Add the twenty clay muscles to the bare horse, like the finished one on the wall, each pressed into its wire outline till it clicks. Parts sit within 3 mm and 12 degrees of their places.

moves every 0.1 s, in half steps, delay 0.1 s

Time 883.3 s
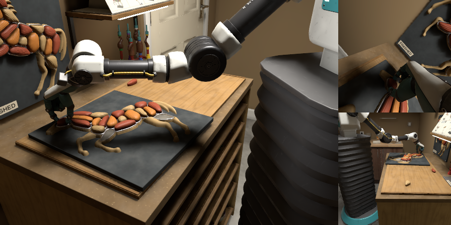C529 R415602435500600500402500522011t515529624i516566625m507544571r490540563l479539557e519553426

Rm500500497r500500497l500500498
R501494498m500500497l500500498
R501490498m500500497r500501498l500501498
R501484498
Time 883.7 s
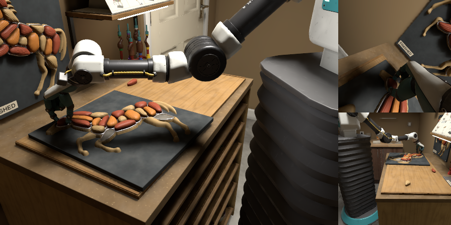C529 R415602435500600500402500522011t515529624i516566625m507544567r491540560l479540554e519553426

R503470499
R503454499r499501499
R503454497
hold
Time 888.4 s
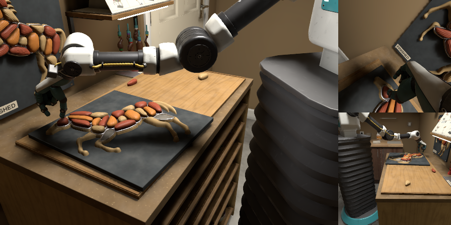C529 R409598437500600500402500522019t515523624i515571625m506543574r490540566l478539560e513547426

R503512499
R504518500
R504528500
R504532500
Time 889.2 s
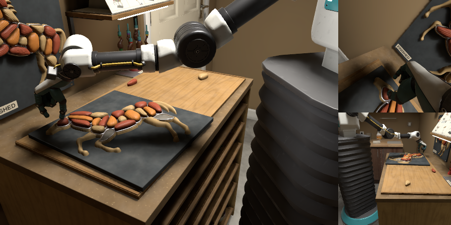C529 R408599437500600500402500522021t515521624i515571625m506543574r490540566l478539560e511544426

R509494504
R510504506
R509522504t499501500
R508518501
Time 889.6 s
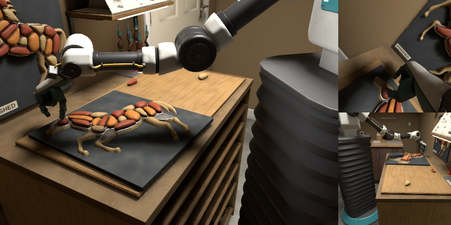C529 R409599437500600500402500522018t517524625i515571625m506543574r490540566l478539560e513547426

R505500498
R500492494t497499500
R494492489t497497500
R492504486
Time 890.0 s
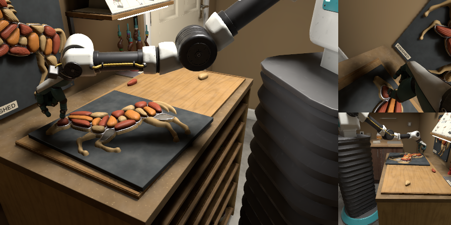C529 R409599437500600500402500522018t515524625i515571625m506543574r490540566l478539560e513546426

R498520489t500499500
R504518495t502500500
R509498499
R509490504t505501500
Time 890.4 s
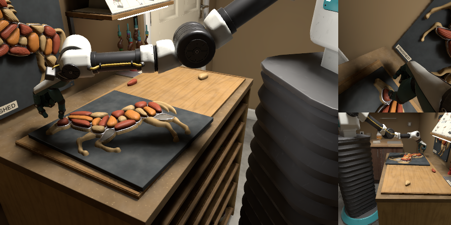C529 R408599436500600500402499522020t512523624i515571625m506543574r490540566l478539560e511544425

R507492503
R506504502t501500500
R506524500t499500500
R507530498
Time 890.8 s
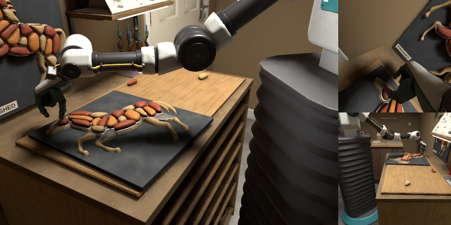C529 R408599437500600500402500522020t516522624i515571625m506543574r490540566l478539560e513546426

R507532498
R506532500
hold
R506524502
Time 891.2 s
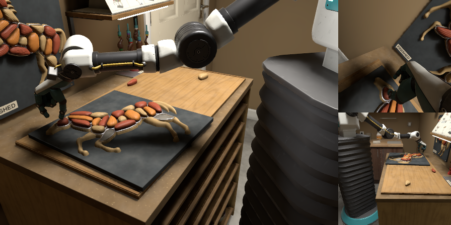C529 R408599436499600500402499522019t515523624i515571625m506543574r490540566l478539560e511545426

R506510500t499500501
R506498500
R504488500
R510484497t498499501
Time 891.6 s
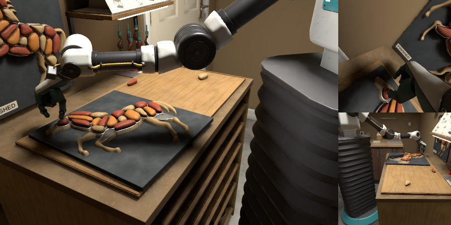C529 R409599437501600500402501522019t516524624i515571625m506543574r490540566l478539560e512545426

R520484493
R531492491t501500500
R534500490t501500499
R527508491
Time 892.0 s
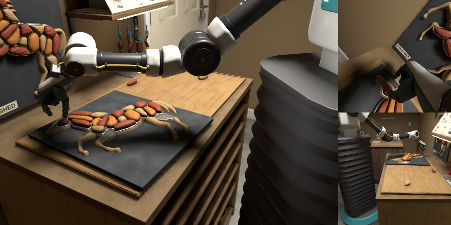C529 R412598436500600500402500522020t515523625i515571625m506543574r490540566l478539560e515550426

R516518493
R508522497
R503518499
R503510499
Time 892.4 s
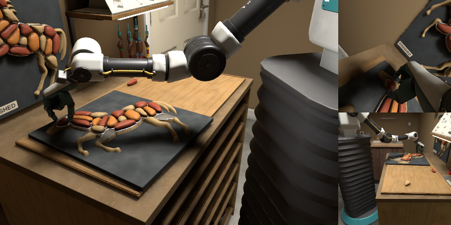C529 R415601435500600500402500522020t515523624i515571625m506543574r490540566l478539560e519553426

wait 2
Rt499499501
hold
Rt499503500i500496500
Rt499505500
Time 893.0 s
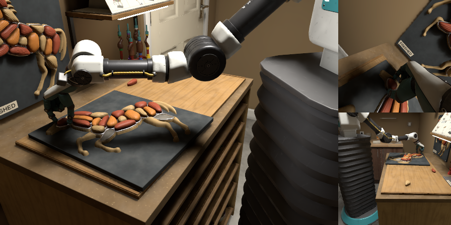C529 R415602435500600500402500522018t516524625i515571625m506543574r490540566l478539560e519553426

hold
Rt500504500i500496500
Rt500499500i500495500
hold
Rt500502499i500498499
Rt501507499i501494499m500500499r500500499l501500499
Rt501510498i501492498m500500497r500500497l501500497
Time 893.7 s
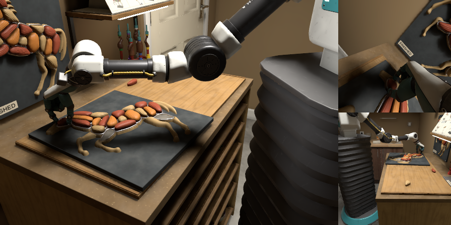C529 R415602435500600500402500522015t515526624i515569625m506543574r490540566l478539560e519553426

hold
Rm500500497r500500497l500500497
Rm500500497r500500497l500500498
Rm500500497l500501498
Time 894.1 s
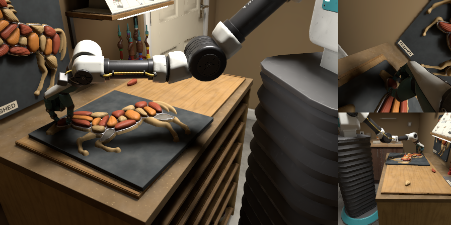C529 R415602435500600500402500522010t516529624i515565625m506544570r490540562l479539556e519553426

R501496498m500500497r500501498
R501492498r500501498l500501498
R501486498m500501498
R501478498
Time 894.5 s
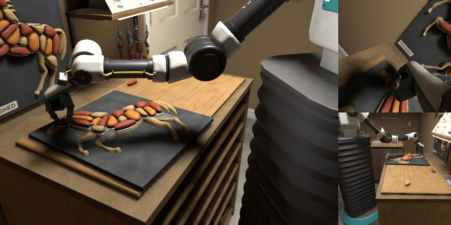C529 R415602435500600500402500522010t516529624i515565625m506544567r490541560l478540554e519553426

R501462498r500501499
R503452499
R503460499t499503499i500497499
Rt500503499i501496499m500500499r500501499l500501499
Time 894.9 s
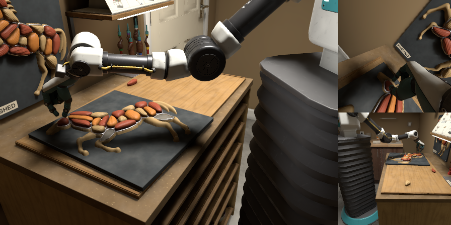C529 R415596435500600500402500522002t516536623i516561624m506544566r490542559l478540553e519553426

Rt499496501i499504501m500499509r500498507l500499506
Rt500499501i500501501m500499507r500498506l501499505
Rt500493502i499503502m500500507r500499506l501499506
R506494507t500495501i500502501r500500502l500500502
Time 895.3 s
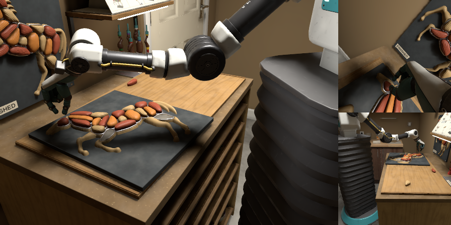C529 R415595435500600500402500522003t515535623i516562624m507543572r490540564l479539558e519553426

R512492520500502500500t499493501i499505501
R524492544500504500500t499492500i499507500r500500501
R536492568500506500500t500493500i500506500
R546490593500508500500i500504500
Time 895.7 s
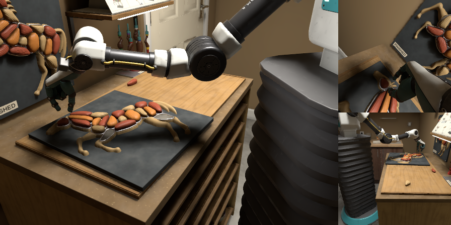C529 R417594440500600500403500524015t515526624i515568625m507544574r490540566l478539559e520554429

R552490604500508500500
R554490611500508500500
R556492612500508500500
R556490612500510500500
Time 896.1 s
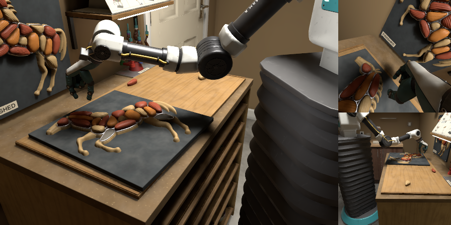C529 R426593460500600500404500529019t515523624i515571626m507544574r490540566l478539559e528559444

R556492610500510500500
R556494612500508500500
R556496612500508500500
R556498612500508500500
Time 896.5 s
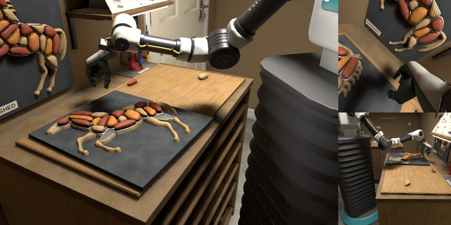C529 R436593482500600500406500534019t515523624i515571626m507544574r490540566l478539559e538558463

R556500612500510500500
R554502611500508500500
R554506609500508500500
R550512603500508500500
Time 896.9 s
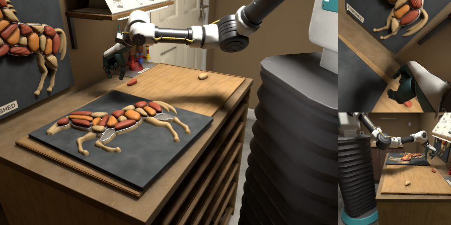C529 R446593503500600500408500539019t515523624i515571626m507544574r490540566l478539559e548550481

R547522595501508498500
R538526579500508500500
R532528562
R524524544502504501500
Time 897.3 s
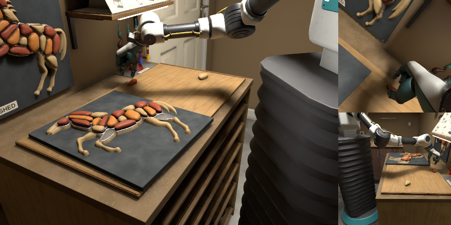C529 R454598521500600499410500544019t515523624i515571626m507544574r490540566l478539559e555542491

R516518525
R507510509
R502504501
hold
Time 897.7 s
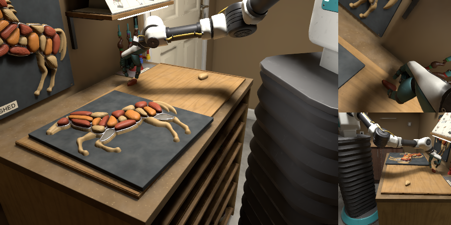C529 R457602526500600500411500545019t515523624i515571626m507544574r490540566l478539559e556542492

hold
hold
R501506498
R499514497
R500524496
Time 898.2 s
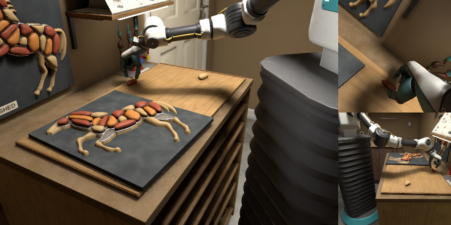C529 R457602526500600500411500545019t515523624i515571626m507544574r490540566l478539559e556542491

R500526496
R501520496500502500500
R501512498
R501504498500500500500
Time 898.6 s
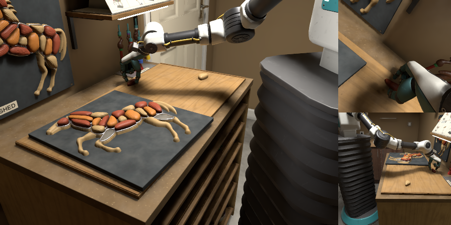C529 R456608526500600500411500545019t515523624i515571626m507544574r490540566l478539559e554546488

hold
hold
hold
Rt500510500i500490500
Rt500504500i500495499r500500499
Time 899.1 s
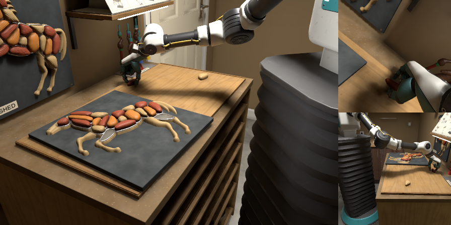C529 R456609526500600500411500545019t515523624i515571626m507544574r490540566l478539559e553546488

Rt500503500i500496499r499500500
Rt500503500i500496500
Ri500497500
Rt500504500i500497500
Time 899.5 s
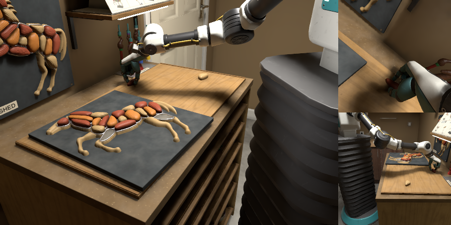C529 R456609526500600500411500545010t515529624i515564625m507544574r490540566l478539559e553546488

Rt500501500r501500500
Rt500505498i501494498m500500499r501500499l501500499
Rt501509497i502490497m500500497r500500497l501500497
hold
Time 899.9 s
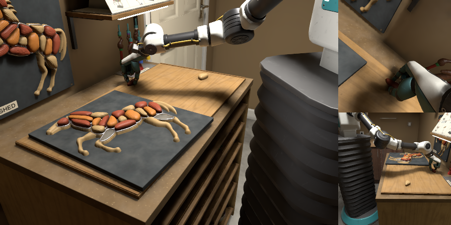C529 R456609526500600500411500545007t515531624i516562625m507544573r490540565l479539559e553546488

R503490499t501509498m500500497r500500497l501500497
R503478497m500500497r500500497
R503462499i501491497m500500497l501500498
R501446498t501510497i501490497m500500497r500500497l500500498
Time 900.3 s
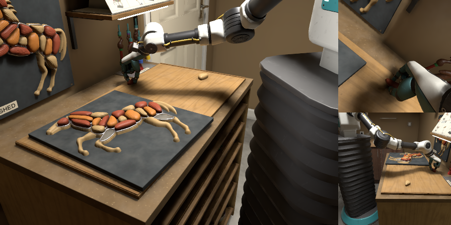C529 R457607526500600500411500545006t515531624i516561625m507544569r490540562l479539556e554545488

R501442498m500500497l500500498
R501444496m500500497r500501497l500500498
R501458496m500500497l500501498
R501468498
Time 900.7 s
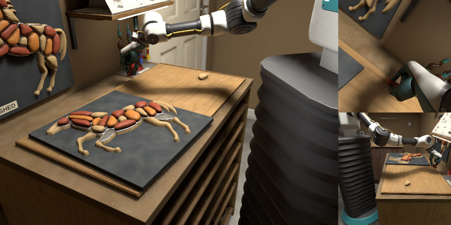C529 R456597526500600500411500545006t515531624i516561625m507544566r490540558l479540553e556540494

R501482496m500501498r500501498l500501499
hold
R501494496
Rm500500499r499502499l500501499
hold
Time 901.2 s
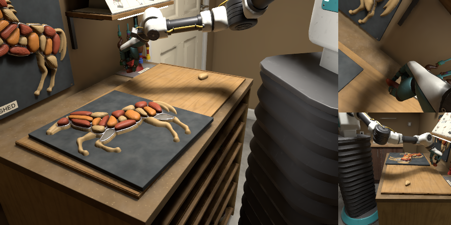C529 R456594526500600500411500545007t515531624i516561625m507545563r490541556l478541552e557537496

hold
B499505504
B496514510
B493526518
B490535525
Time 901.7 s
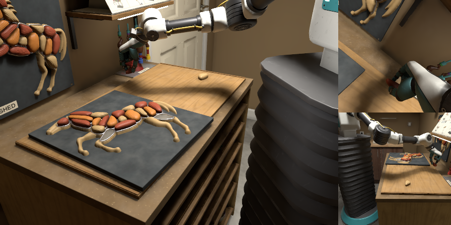C529 R455595523500600499410500544006t515531624i516561625m507545563r490543556l478542551e557537493

B488544532
B486551536
B484556540
B483559543
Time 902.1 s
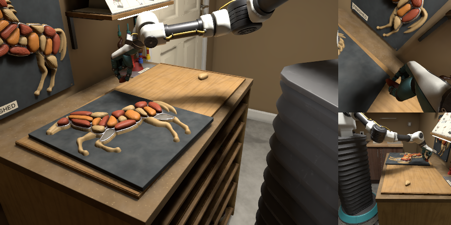C529 R452594495500600500407500536006t515531624i516561625m507545563r490543556l478542551e556536475

R504496501 B482560544
B483559543
B483557541
B485552538
